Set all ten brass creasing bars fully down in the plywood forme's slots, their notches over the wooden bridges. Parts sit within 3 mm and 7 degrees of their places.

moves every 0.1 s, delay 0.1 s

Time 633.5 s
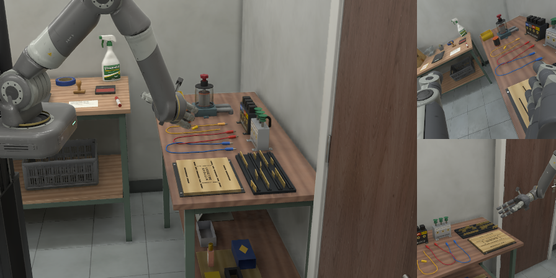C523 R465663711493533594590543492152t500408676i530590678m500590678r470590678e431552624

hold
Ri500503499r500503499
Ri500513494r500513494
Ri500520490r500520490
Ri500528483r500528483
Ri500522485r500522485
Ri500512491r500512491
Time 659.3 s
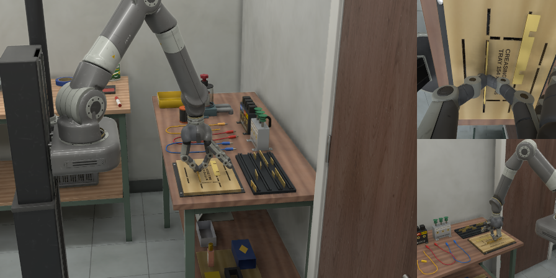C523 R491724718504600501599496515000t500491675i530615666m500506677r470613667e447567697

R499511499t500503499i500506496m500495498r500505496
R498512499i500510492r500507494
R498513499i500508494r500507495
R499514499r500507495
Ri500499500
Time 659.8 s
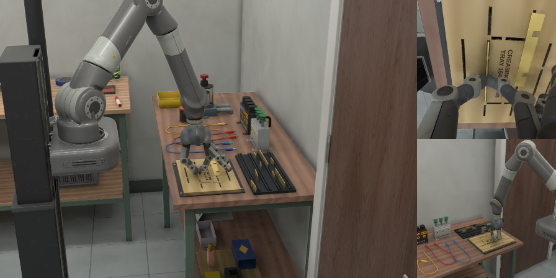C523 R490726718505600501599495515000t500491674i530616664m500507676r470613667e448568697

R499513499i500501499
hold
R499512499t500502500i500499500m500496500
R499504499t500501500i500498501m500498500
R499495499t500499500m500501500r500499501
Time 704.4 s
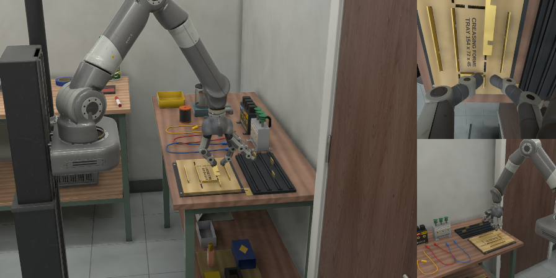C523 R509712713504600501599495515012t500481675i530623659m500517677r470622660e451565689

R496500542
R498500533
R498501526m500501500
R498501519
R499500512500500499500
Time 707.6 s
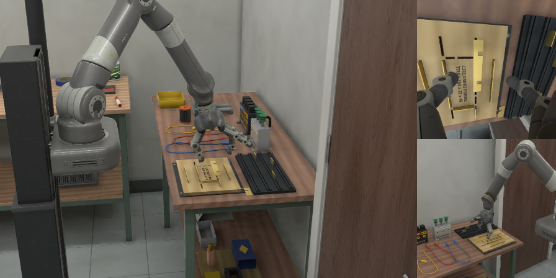C523 R509715732522597503596478514083t500438676i530624657m500544674r470625657e441568702

Rt500510500m500488488
Rt500510499m500496493
Rt500512493m500497498
Rt500512488
Rt500512484
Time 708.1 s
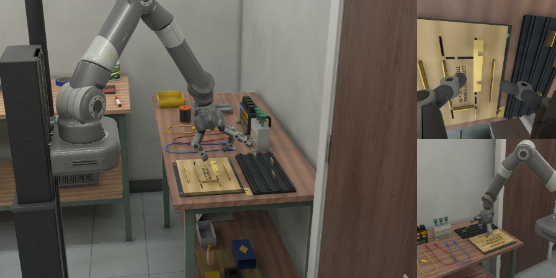C523 R508715732522597503596478514055t500454673i530624657m500532660r470625657e441568702

Rt500511489
Rt500507499i500498502m500491497r500497503
Rt500497503i500500499m500499500r500501500
Rt500499498m500501500
Rt500500496r500501499
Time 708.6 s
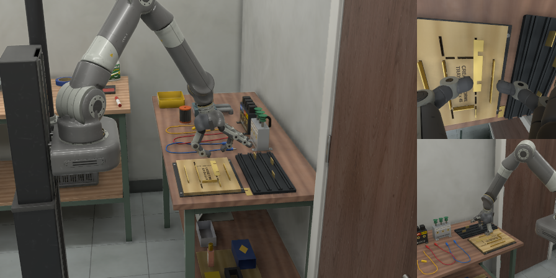C523 R508715732522597503596478514041t500464662i530621660m500528660r470625657e441568702

Rt500503496
Rt500500499i500504496m500497499
Rt500504499i500502498m500489496r500498501
Rt500502500i500505496m500501501r500503497
Ri500508493
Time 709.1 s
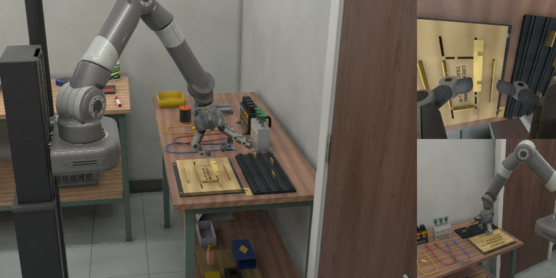C523 R508716732522597503596478514033t500467658i530618662m500524658r470619662e441568702

Ri500508493r500505496
Ri500504497r500505496
Rm500501500r500503497
hold
hold
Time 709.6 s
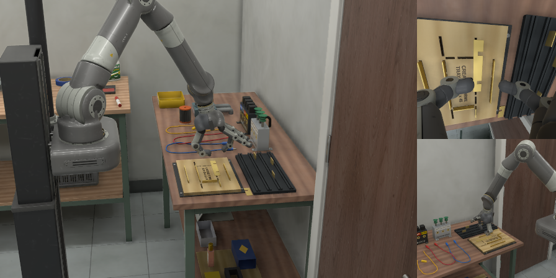C523 R508715732522597503596478514039t500468658i530624657m500530660r470623658e441568702

Rr500503497
hold
Rr500504496
hold
R500501500
R500515500r500503497
R500530500
R500526500
hold
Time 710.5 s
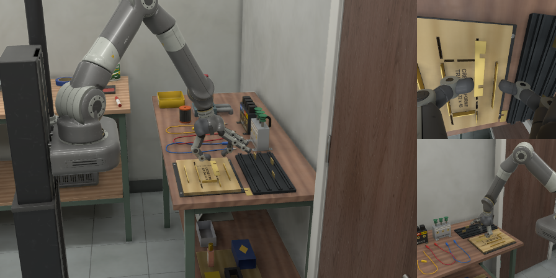C523 R508724732522598503596478514040t500468658i530625657m500531660r470621660e446574706

hold
Rr500503497
R501501500
R500505500
R500510500r500503497
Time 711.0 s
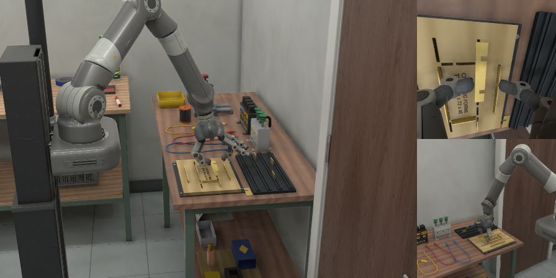C523 R508725732522597503596478514040t500468658i530625657m500531660r470620661e446574706

R500511500
R500508500
R502504500r500503497
R504501500
R506501500r500503497
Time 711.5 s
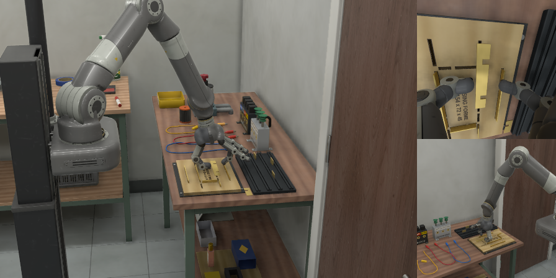C523 R509729732522597503596478514040t500468658i530625657m500531660r470619662e448577707

R506501501r500507494
R506501501500500501500
R507501501500500502500t500499500r500508493
R508502501499500504500r500503497
R508503501499500507500
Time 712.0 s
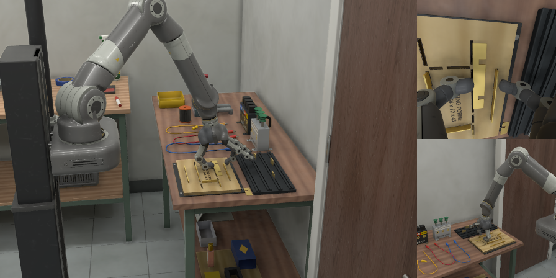C523 R512729733519598503597481514040t500467658i530625657m500531660r470625657e452579706

R507503501499500507500
R507502501499500506500
R506501501499500504500
R506501501t500501500
R504499500
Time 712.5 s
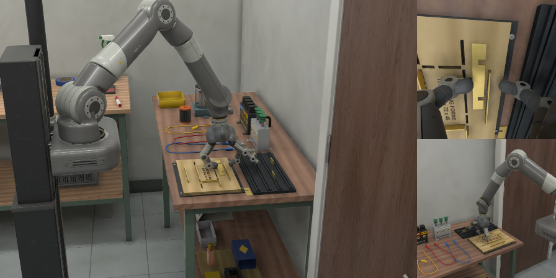C523 R516730733508600501599492515041t500467658i530625657m500531660r470625657e458582704

R500497500
R497497500
R495500499
R496502499
R498502500
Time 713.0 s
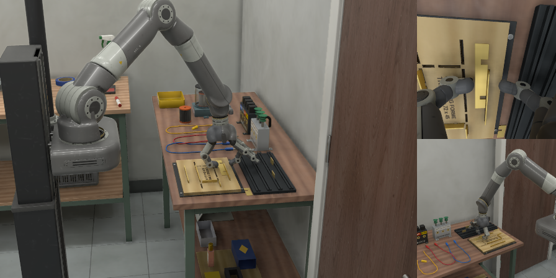C523 R515730733509600501599491515040t500467658i530625657m500531660r470625657e457581704

R501502500
R504501500
R506500500
R505500501
hold
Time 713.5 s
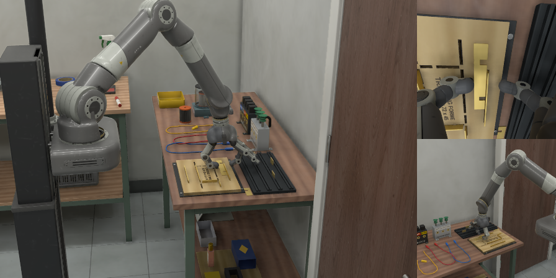C523 R516730733509600501599491515040t500467658i530625657m500531660r470625657e458582704

hold
R502501500
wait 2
R502499500
R502497500
R502496500t500502500
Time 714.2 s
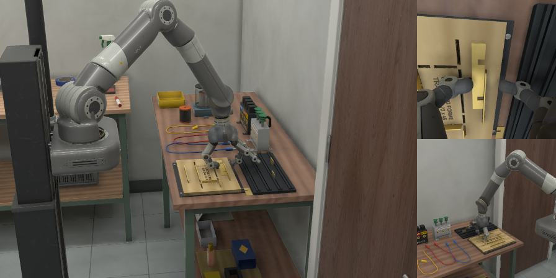C523 R517730733508600501599491515041t500466658i530625657m500531660r470625657e458582704

R501496500501500499500
R501496500501500496500t500503499
R501495500501500493500
R501494500501500491500t500504499
R502494500502500490500
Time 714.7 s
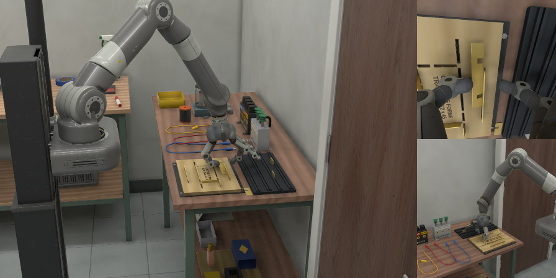C523 R517728734516599502598484514041t500466659i530625657m500531660r470625657e456580704

R502496500502500490500t500504499
R502496500501500491500
hold
R501500500500500498500
hold
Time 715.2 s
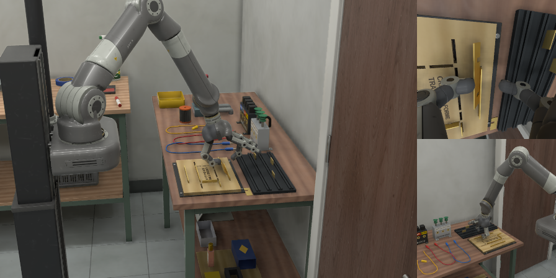C523 R518725734529596505594470514038t500469657i530625657m500531660r470625657e448577708

hold
Rt500500501
Rt500499501
R501500500501500496500
R501498500501500492500t500498501
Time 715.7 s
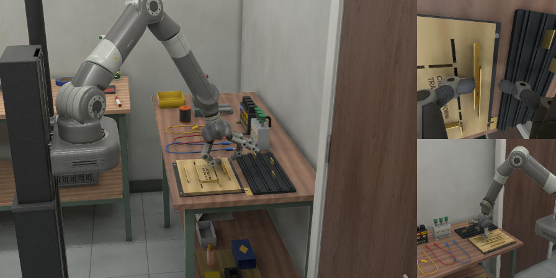C523 R518725734530595505594470514038t500470657i530625657m500531660r470625657e447577708

R501497500501500490500
R501498500502500490500t500498501
R501498500502500491500t500498501
R502498499501500493500t500498501
R501500500500500496500t500498501
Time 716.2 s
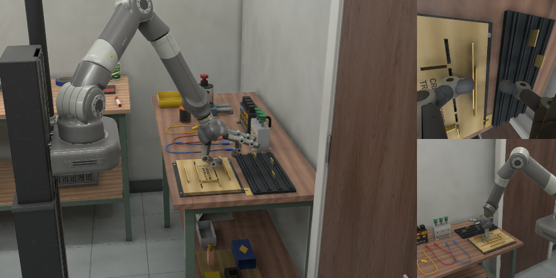C523 R519723734546588507587453513039t500468658i530625657m500531660r470625657e437578715

Rt500498501
hold
hold
R501500500501500497500t500498501
R501499500501500494500
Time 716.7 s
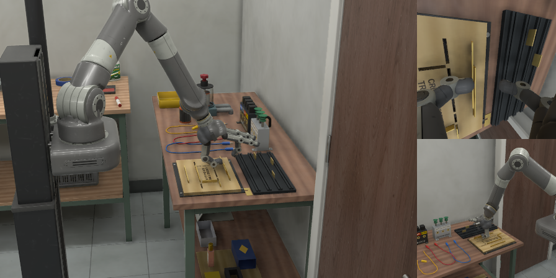C523 R519723734548587507586451513040t500468658i530625657m500531660r470625657e436578715

R501500500
R502501501500500498500t500498501
hold
hold
Rt500501500
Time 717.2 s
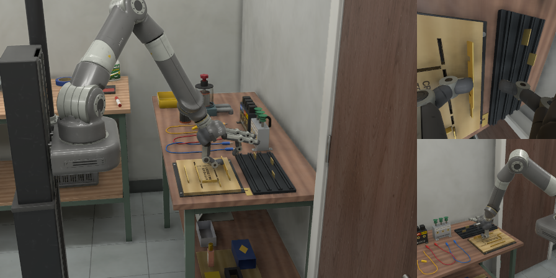C523 R520723734553585508584447512041t500466658i530625657m500531660r470625657e433580718

hold
hold
R500499500
hold
hold
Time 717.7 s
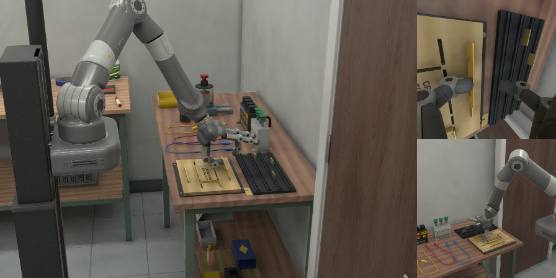C523 R520723734553585508584447512040t500467658i530625657m500531660r470625657e433580718

R501499500
R502499500
R502500500
R502500500
R502500500
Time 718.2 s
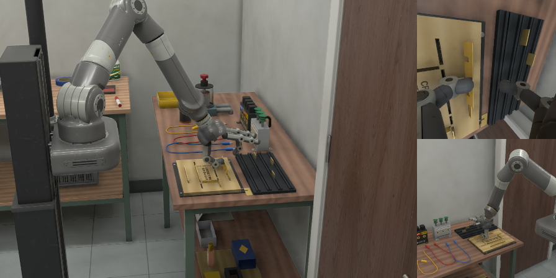C523 R521722734553585508584447513040t500467658i530625657m500531660r470625657e433580718

hold
hold
hold
hold
R500501500500500503500
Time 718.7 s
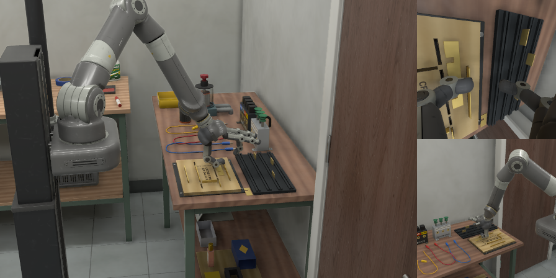C523 R521722734553585508584447513040t500467658i530625657m500531660r470625657e433580718

R500503500499500507500
R500504499498500510500
R499506499498500513500
R499506500498500514500
R499505500498500514500
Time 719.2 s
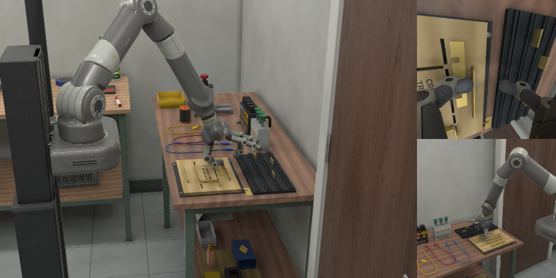C523 R520725734538593505592462513040t500467658i530625657m500531660r470625657e442578712

R499504500499500512500
R499503500499500509500
R499505500
R499507500
R498505499
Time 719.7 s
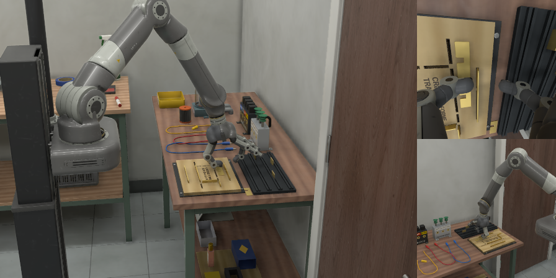C523 R519728734522597503596477514040t500467658i530625657m500531660r470625657e453579706

R496501498
R493501496
R490501496
R489500495
R489500495
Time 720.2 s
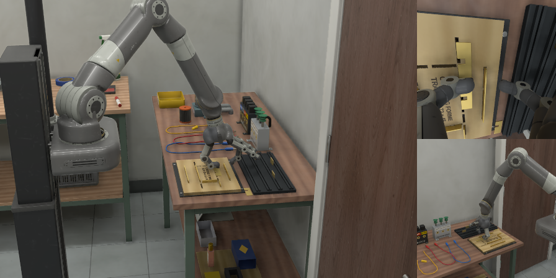C523 R515728732523597503596477514039t500468658i530625657m500531660r470625657e451578706

R489501495
R490501496
R490500496t500498501
R490500496
R492501496
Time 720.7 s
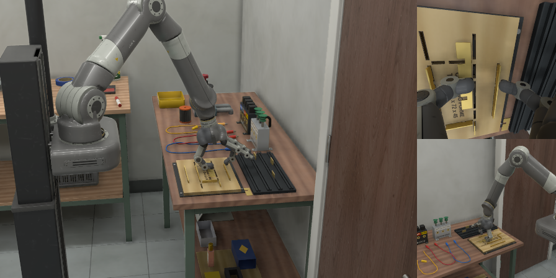C523 R510728730523597503596477514039t500468658i530625657m500531660r470625657e449576706

R495500497
R497498499
R499495500500500501500t500498500
R498489500499500504500t500499500
R496483499499500508500t500501500
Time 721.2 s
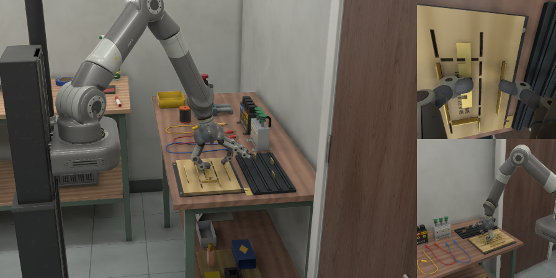C523 R508726729520598503597480514041t500466658i530625657m500531660r470625657e448574704

R491484498498500511500
R486487497498500512500
R484491498498500510500
R485494498499501508500
R491497499500511505500
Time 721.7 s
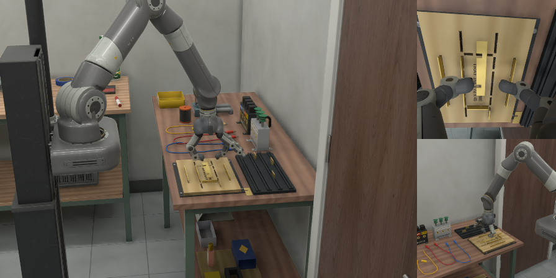C523 R500720728502600500599498514040t500467658i530625657m500531660r470625657e450570698

R498499499500523502500
R500500500500535500500
R500500500500545500500
R500500500500550500500
R500500500500551500500
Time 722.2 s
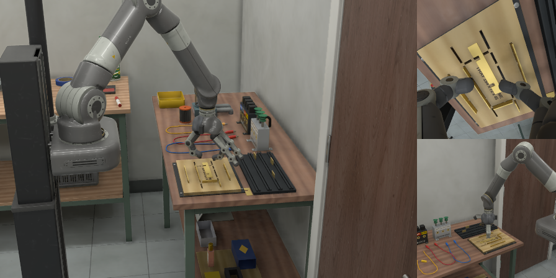C523 R499719728500600500584500445040t500467658i530625657m500531660r470625657e445571704

R500500500500550500500
R500501500500550500500
R500500500500551500500
R500500500499550500500
R500500500499550500500
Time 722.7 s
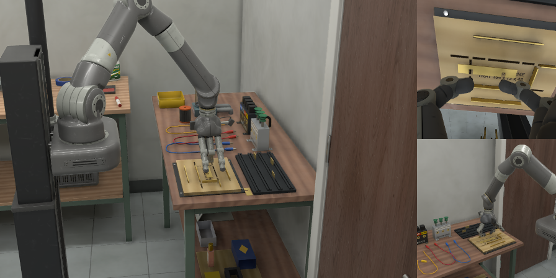C523 R499719728500600500501500400040t500467658i530625657m500531660r470625657e436576714

R500500500500550500500
R500500500500550499500
R500500499500550500500
R500500500500550500500
R501500500500548500500
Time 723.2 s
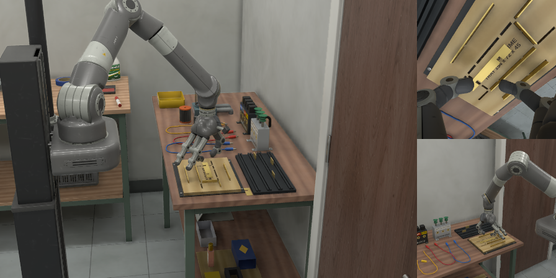C523 R499719728500600500417500444040t500467658i530625657m500531660r470625657e426584723

R500500500500539500500
R500500500500528500500
R500501499500515500500
hold
hold
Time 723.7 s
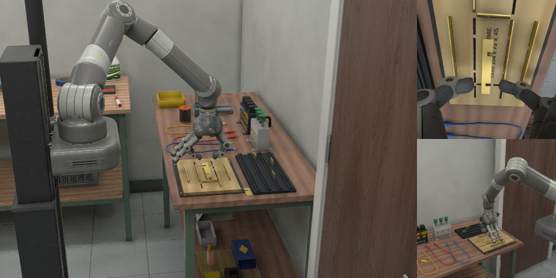C523 R499720728500600500401500486040t500467658i530625657m500531660r470625657e422589727

hold
R499506499498499506500
R498512499497500512500
R499514498498500515500
R498513498498500514500
R499512498499500508500
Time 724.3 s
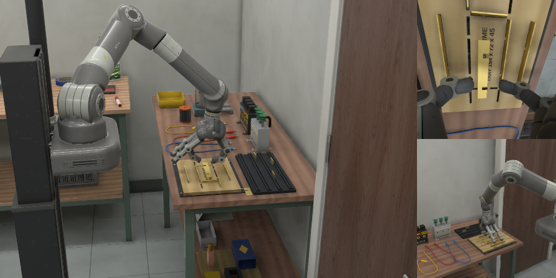C523 R498724727482598497403482485040t500467658i530625657m500531660r470625657e434596728

R499511499
R499508500
R500506500500500500500
R498503499
R495501499
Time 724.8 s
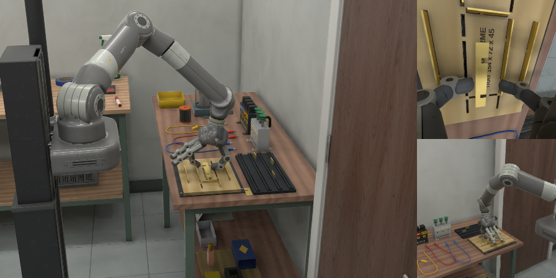C523 R498729727478597496404478485039t500468658i530625657m500531660r470625657e437598728

R493500499
R493500499
R493501499t500499500
R493501499500500499500
R493501498501500498500
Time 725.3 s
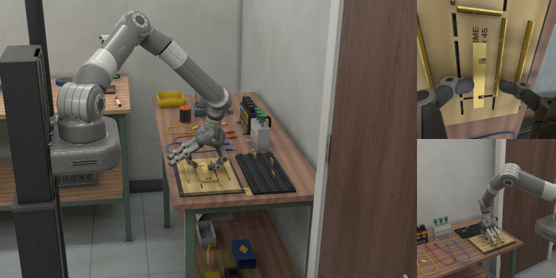C523 R494729727479598496403478485040t500467658i530625657m500531660r470625657e434597728

R493501498501500496500
R493502499500500496500
R492501499500500496500
R493501499t500501500
R494500498
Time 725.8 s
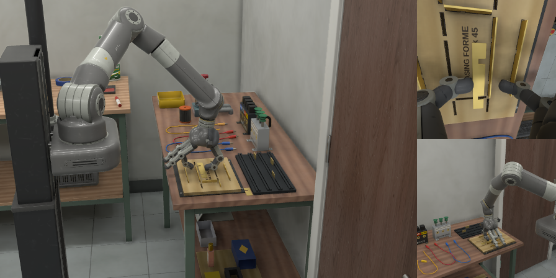C523 R490730726486599497402485485041t500467658i530625657m500531660r470625657e427594729

R497498499
R500497500
R503498501
R506500501
R504502500
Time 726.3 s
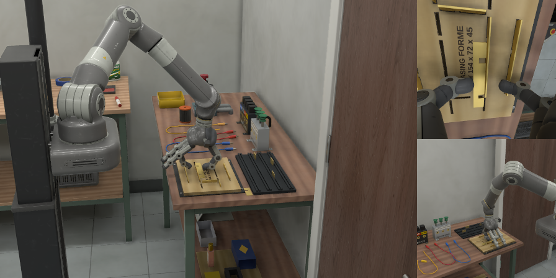C523 R490729726485599497402485485040t500467658i530625657m500531660r470625657e428594729

R501503500
R498502500
R496500499
R494500499
R495500499
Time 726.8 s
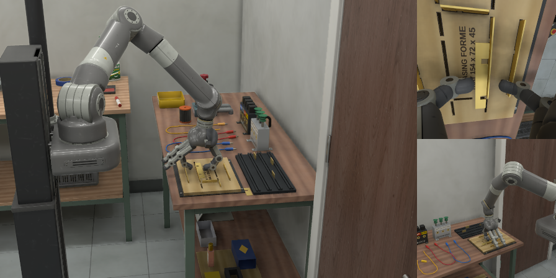C523 R490730726485599497402485485040t500468658i530625657m500531660r470625657e428594729

hold
hold
hold
R498499500
R498498500
R499497499
